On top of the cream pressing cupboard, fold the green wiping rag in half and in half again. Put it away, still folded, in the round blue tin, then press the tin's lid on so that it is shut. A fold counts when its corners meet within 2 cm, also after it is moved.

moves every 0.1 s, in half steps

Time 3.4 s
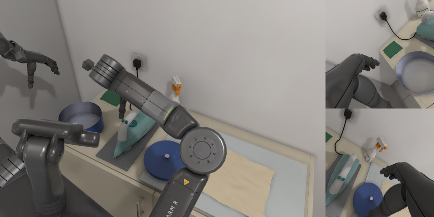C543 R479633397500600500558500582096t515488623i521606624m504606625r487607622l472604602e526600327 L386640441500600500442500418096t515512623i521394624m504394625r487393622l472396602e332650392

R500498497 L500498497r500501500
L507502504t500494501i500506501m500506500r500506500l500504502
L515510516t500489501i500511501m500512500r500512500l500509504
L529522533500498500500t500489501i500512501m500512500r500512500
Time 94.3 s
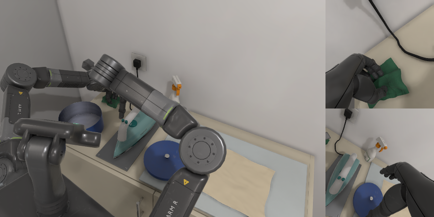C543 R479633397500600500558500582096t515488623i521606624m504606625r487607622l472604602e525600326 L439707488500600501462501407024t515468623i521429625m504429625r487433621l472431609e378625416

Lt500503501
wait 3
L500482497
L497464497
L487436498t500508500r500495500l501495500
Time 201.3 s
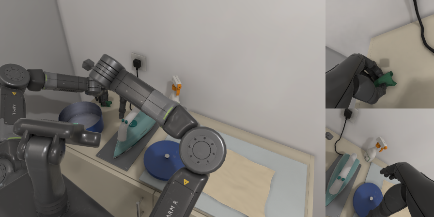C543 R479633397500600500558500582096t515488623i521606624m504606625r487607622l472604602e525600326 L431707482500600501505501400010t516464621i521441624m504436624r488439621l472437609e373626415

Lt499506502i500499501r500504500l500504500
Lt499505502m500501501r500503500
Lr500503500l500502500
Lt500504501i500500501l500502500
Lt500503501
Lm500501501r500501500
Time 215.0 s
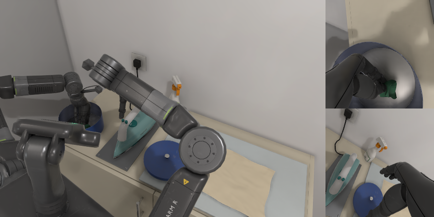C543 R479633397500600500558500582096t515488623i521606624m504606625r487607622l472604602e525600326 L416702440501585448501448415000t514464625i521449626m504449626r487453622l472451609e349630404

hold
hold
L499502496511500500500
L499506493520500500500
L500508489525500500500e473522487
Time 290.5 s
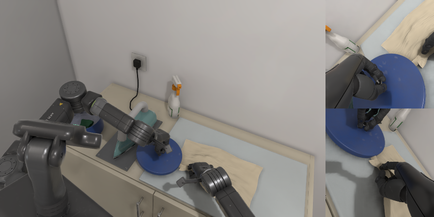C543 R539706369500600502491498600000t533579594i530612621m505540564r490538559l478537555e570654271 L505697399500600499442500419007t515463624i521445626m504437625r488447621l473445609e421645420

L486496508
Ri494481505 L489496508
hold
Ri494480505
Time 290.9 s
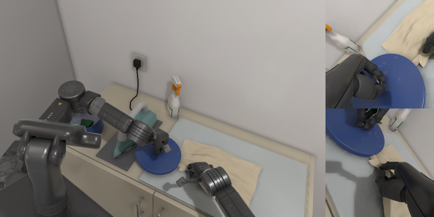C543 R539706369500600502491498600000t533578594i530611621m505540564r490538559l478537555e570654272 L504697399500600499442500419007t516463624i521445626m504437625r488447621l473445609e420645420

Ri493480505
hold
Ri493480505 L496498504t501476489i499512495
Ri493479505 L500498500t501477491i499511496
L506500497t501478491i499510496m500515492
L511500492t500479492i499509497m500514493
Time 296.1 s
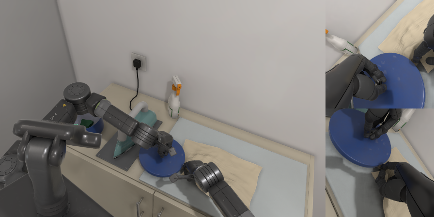C543 R534705370501600498492502600000t533578594i529610621m505540564r490538559l478537555e570654276 L508698397500600500442500418005t515463624i522447625m503438624r488447621l473445609e425646418

R496514499
Ri500501500
hold
hold
hold
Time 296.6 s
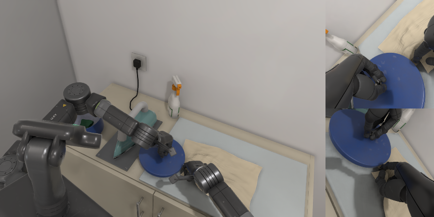C543 R534705370501600500492501600000t533578594i529610621m505540564r490538559l478537555e570654276 L508698397500600500442500418005t515463624i522447625m503438624r488447621l473445609e425646418

Lt501473488i498510496m502516492
L494496503t501471486i498511495
Re501494510 L491494506t501470486r500501500l500501500
L489494505m501517492
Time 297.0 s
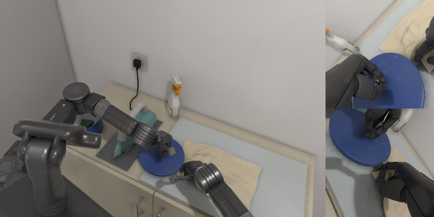C543 R534705370500600500492500600000t533578594i529611621m505540564r490538559l478537555e570654276 L507698397500600500442500418005t515462624i521447625m504437624r488448621l473446609e425646419

L490494504e491490503
Ri500499500 L490494504m501516493
L490492504
L490492504
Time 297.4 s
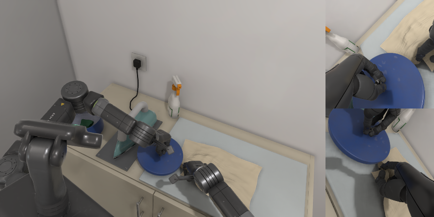C543 R534706370500600499492501600000t533578594i530612620m505540564r490538559l478537555e570654276 L506697398500600500443500418005t515462624i521447625m504437624r488448621l473446609e423644419

Ri499498501 L490492504
L489492505
R499510499 L489492505
Ri498495502 L489492505
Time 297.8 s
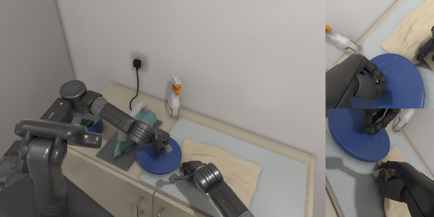C543 R534706370500600499492501600000t533578594i531614619m505540564r490538559l478537555e570653276 L504696399500600500442499418005t515462624i521447625m504437624r488448621l473446609e422644420

Ri497494502 L491494506
Ri496494503 L493494504
Ri495494503
Ri494490504
Ri494491504
Ri494490504
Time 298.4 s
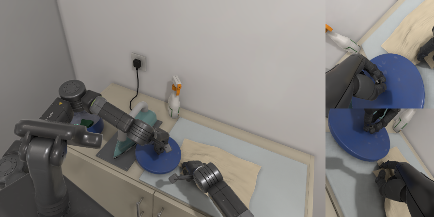C543 R533706370500600499491501600000t533578594i531615619m505540564r490538559l478537555e570653276 L504696399500600500442499418005t515462624i521447625m504437624r488448621l473446609e421644420

Ri494490504
Ri494489504
Ri494488504
Ri494487505
Ri493487505
Ri493487505
Ri493485505 Lt501473488i499511496
R507510493i493484505 L500496500t501476490i499509497m500515493
R510510490 L503498497t501477491
R514506486i494483505 L506500494t500479491i499508497m500514494
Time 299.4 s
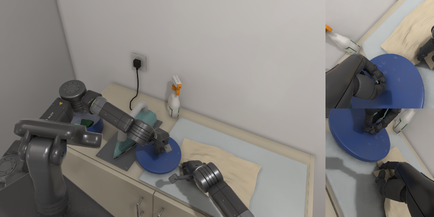C543 R534706370500600499490501600000t533578594i529613620m505540564r490538559l478537555e570653276 L504696399500600499442499418005t515462624i521447626m503437624r488448621l473446609e422644420

R516502485i493482505 L510502493t501479492i500507497
R520492486i493482505 L511504492t501480492m501513494
R520486489i494483505 L513504493
R517480492 L511504492i499505498
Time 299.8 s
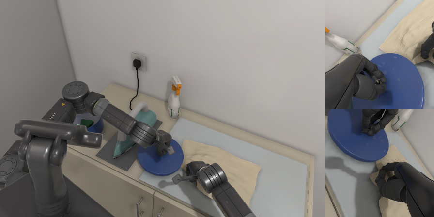C543 R537704368501600498492502600000t533578594i524601624m505540564r490538559l478537555e570653273 L507697397500600500442499418004t515462624i522449625m503437624r488448621l473446609e424645419

R513478496i500494501 L511504492t500481493i499503499m502513495
R508478500i502501500 L509504492
R504484501i505512497 L506502494
Ri504511497 L501500496501500499500
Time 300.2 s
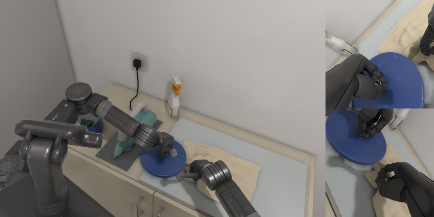C543 R539701368501600496492504600000t533578594i525599625m505540564r490538559l478537555e570652273 L509698396500600500442500418004t515462624i521448625m503437625r488448621l473446609e427646418

R497496500i503510497 L499498499
Ri502505498
hold
hold
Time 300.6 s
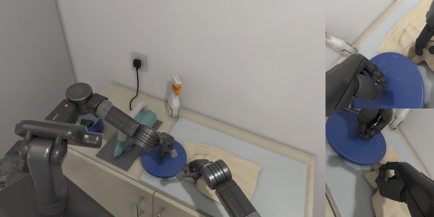C543 R539701368501600496492504600000t533578594i529609621m505540564r490538559l478537555e570652273 L509698396500600500442500418004t515462624i521448625m503437625r488448621l473446609e427646418

R497496500
R497490500
R496486501
R493484501
R491488503
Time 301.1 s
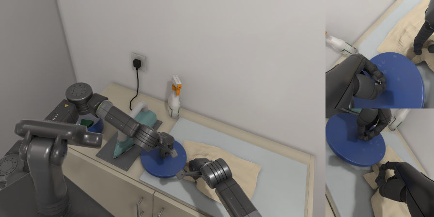C543 R539699368501600496492504600000t533578594i529609621m505540564r490538559l478537555e570651273 L509698396500600500442500418004t515462624i521448625m503437625r488448621l473446609e427646418

R490490504
R489492505
R487496507
R487500507
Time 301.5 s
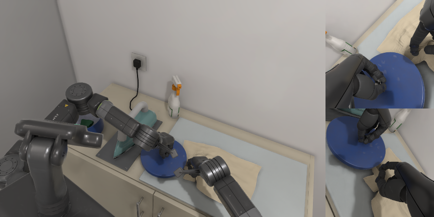C543 R537698369501600496492504600000t533578594i529609621m505540564r490538559l478537555e570650275 L509698396500600500442500418004t515462624i521448625m503437625r488448621l473446609e427646418

R489504505
R493508504
R496510501
R497510500
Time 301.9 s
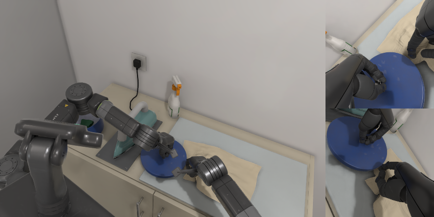C543 R536700370501600496492504600000t533578594i529609621m505540564r490538559l478537555e570651277 L509698396500600500442500418004t515462624i521448625m503437625r488448621l473446609e427646418

R499510499
R499512499
R497512500
R496514499
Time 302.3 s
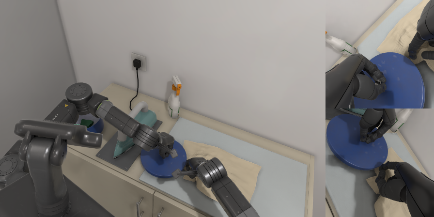C543 R536701370501600497492503600000t533578594i529610621m505540564r490538559l478537555e570652276 L509698396500600500442500418004t515462624i521448625m503436625r488448621l473446609e427646418

R496518499e500500503
R499520499
R499522499
R499524499
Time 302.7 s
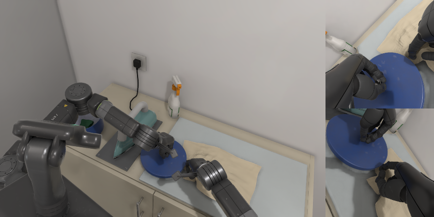C543 R536702370501600500492500600000t533578594i528610621m505540564r490538559l478537555e570652275 L509698396500600500442500418004t515462624i521448625m503436625r488448621l473446609e427646418

R497526497
R499530499i500500501
R497532500i501500501
R499520504
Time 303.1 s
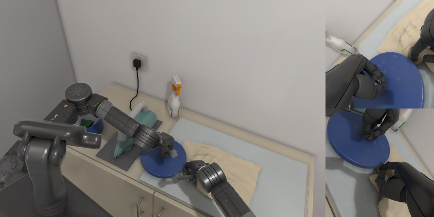C543 R536705371500600499492501600000t533578594i529610621m505540564r490538559l478537555e570653275 L509699396500600500442500418004t515462624i521448625m503436625r488448621l473446609e427646418

R497516497
Ri500501500
hold
hold
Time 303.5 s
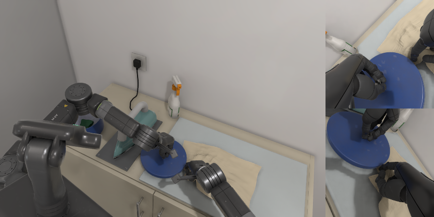C543 R536705370500600500492500600000t533578594i529610621m505540564r490538559l478537555e570653275 L509698396500600500442500418004t515462624i521448625m503436625r488448621l473446609e427646418

R499518499 L499496501
R499520499 L499494501
R499522499 L499490501
R499522499 L497488503
R499522499 L496488504
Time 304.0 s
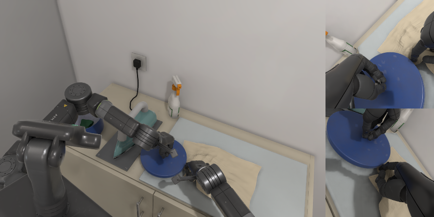C543 R536705371500600501492499600000t533578594i529610621m505540564r490538559l478537555e570654275 L509697396500600500442500418004t515462624i521448625m503436625r488448621l473446609e427645418

R499522499 L494488506
L493488507
L493488507
L490492507
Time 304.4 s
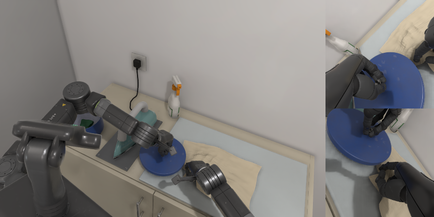C543 R536706370500600502492499600000t533578594i529610621m505540564r490538559l478537555e570654274 L508695396500600500442500418004t515462624i521448625m503436625r488448621l473446609e426644418

L490494507
L490494507t501483493i499504498m501513494
R500522497 L490494507
L491496508
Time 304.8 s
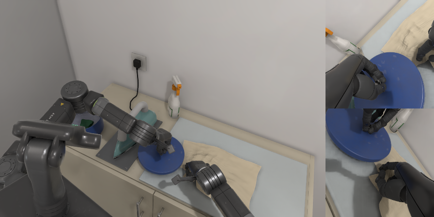C543 R536706370500600502492498600000t533578594i529610621m505540564r490538559l478537555e570654274 L506694397500600500442500418004t515462624i521448625m503437625r488448621l473446609e424644419

L491498508
Ri500499500
Ri500498500 L497500503
hold
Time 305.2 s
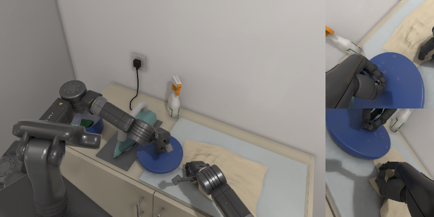C543 R536706370500600501492499600000t533578594i529611620m505540564r490538559l478537555e570654274 L505694398500600500442500418004t515462624i521448625m503437624r488448621l473446609e423644419

hold
Ri500497502
hold
hold
R499520499 L500500503
Ri500496502
hold
L500498503
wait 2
Ri499496502 L499494501
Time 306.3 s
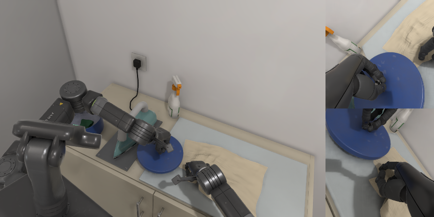C543 R536706370500600501492499600000t533578594i529611621m505540564r490538559l478537555e570654274 L505694398500600500442500418004t515462624i521448625m503437624r488448621l473446609e423644419

L499488501
L497480500
L497474500e501480496
Ri500495502 L497468500e499476496
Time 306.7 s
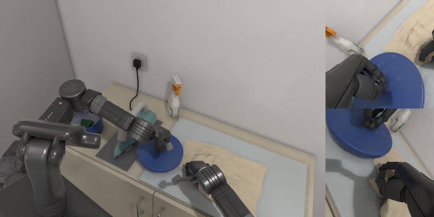C543 R536706370500600502492498600000t533578594i529610621m505540564r490538559l478537555e570654274 L505691398500600500442500418004t515462624i521448625m503437624r488448621l473446609e422642419

L497464500
L497464500
L496472499
L497482500
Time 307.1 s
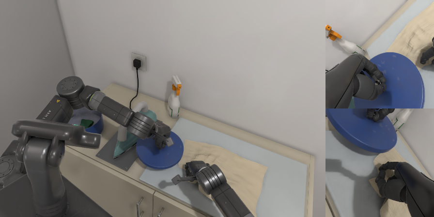C543 R536706371500600502492498600000t533578594i529610621m505540564r490538559l478537555e570654274 L505685398500600500442500418004t515462624i521448625m503437624r488448621l473446609e422639418

hold
hold
Lt500483493i500504499
hold
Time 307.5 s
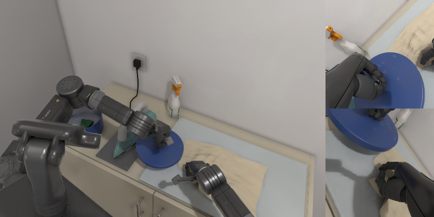C543 R536706371500600502492498600000t533578594i529610621m505540564r490538559l478537555e570654274 L505684397500600500442500418004t515462624i521448625m503437624r488448621l473446609e422638418

R500514497487502498500 L499490499
R501500496487504498500 L496474493
R504478493487508498500i499495503 L490450484
R512450486490514498500 L485426476
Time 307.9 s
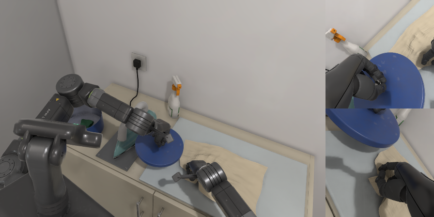C543 R537704370500600497495503600000t533578594i529608623m505540564r490538559l478537555e570653275 L504679396500600500442500418004t515462624i521449625m503437624r488448621l473446609e422636418

R522426476494518497500i498496502 L479406467e496442484
R533416462497520497500i500503498 L472396463
R542422451497518500500 L458400474
R550432446497518500500 L439414495499498501500
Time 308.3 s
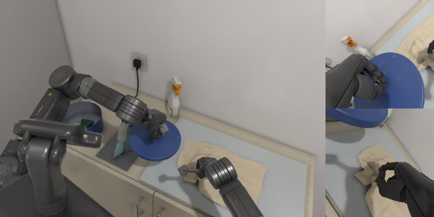C543 R544689362500600496508504600000t533578594i528609622m505540564r490538559l478537555e570648268 L498660390501600500442501418004t515462624i521449625m503437624r488448621l473446609e420625415

R556438443497520500500 L420440521499494501500e421458501
R556440443497520500500 L406466544500492500500e395474509
R553440443499518501500 L399486556500492500500e385496514
R549444447499516499500 L399498559500494500500e388522516
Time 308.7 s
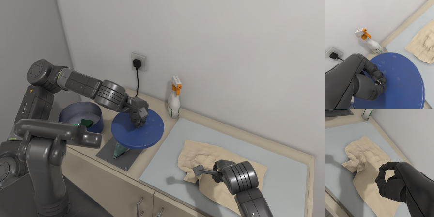C543 R555678352499600495520505598000t533578594i528610622m505540564r490538559l478537555e567647257 L481654398501600500446500416004t515462624i521449625m503437624r488448621l473446609e403621416

R542454454499514499500 L401500562500494500500e391530511
R530466468499510499500 L403502561500494500500e392534504
R519478479499506501500 L401502562500494503500e390536498
L400502560500494503500
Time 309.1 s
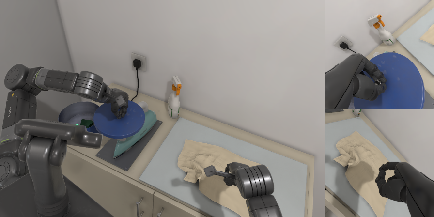C543 R560672346499600495526505596000t533578594i528610622m505540564r490538559l478537555e566647251 L463655410500600500449500414004t515462624i521449625m503437624r488448621l473446609e382627418

R500496497500502500500 L403502561500494500500
L403502561500492500500
L401502562500492500500
L400500560501494501500
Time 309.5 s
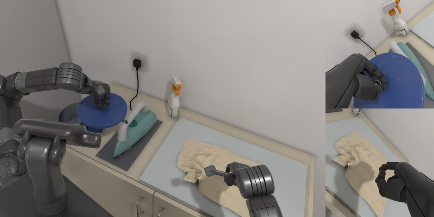C543 R560672346499600495526505596000t533578594i528610622m505540564r490538559l478537555e566647251 L445656421500600500454500411004t515462624i521449625m503437624r488448621l473446609e362635414

R499498499 L406500558501494501500
L410500556501494501500
L423502547500494500500
L441500534
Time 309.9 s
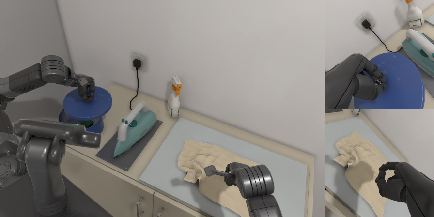C543 R560672346499600495526505596000t533578594i528610622m505540564r490538559l478537555e566647251 L428656432500600500457500410004t515462624i521449625m503437624r488448621l473446609e348643407

L466498519
L486498508
hold
hold
hold
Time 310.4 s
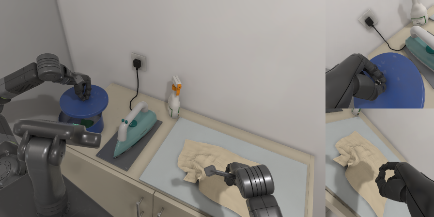C543 R560672346499600495526505596000t533578594i528610622m505540564r490538559l478537555e566647251 L426656434500600500457500410004t515462624i521449625m503437624r488448621l473446609e345645404

hold
hold
L500496497
L499496496
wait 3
L491506503
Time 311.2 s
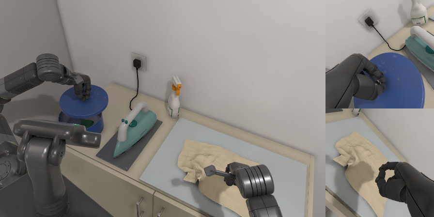C543 R560672346499600495526505596000t533578594i528610622m505540564r490538559l478537555e566647251 L425656433500600500457500410004t515462624i521449625m503437624r488448621l473446609e345645404

L483518508499498499500
L467536518499498496500
L457548522497500494500
L451562525496500493500
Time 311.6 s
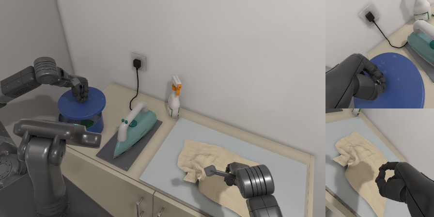C543 R560672346499600495526505596000t533578594i528610622m505540564r490538559l478537555e566647251 L421662436502600499457500410004t515462624i521449625m503437624r488448621l473446609e339649400

L456568523496500493500
L467564518
L481552510
L491538503
